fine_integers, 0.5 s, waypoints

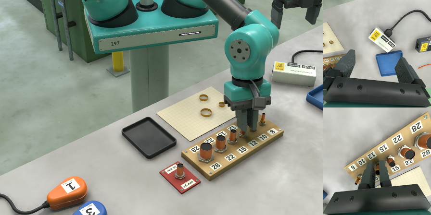R 829 36 66, 26 0 -97, -1 -100 0, 13. L 598 259 192, 0 0 -100, 0 100 0, 94. Camera 1524 -361 729, -76 21 -62, 26 97 0
82899,3625,6632,31136,-89,4073,1338,59834,25870,19175,1,31415,-2,9400

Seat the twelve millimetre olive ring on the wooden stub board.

82881,3618,6167,31133,-81,4082,42,59830,25869,19173,0,31415,-1,9400
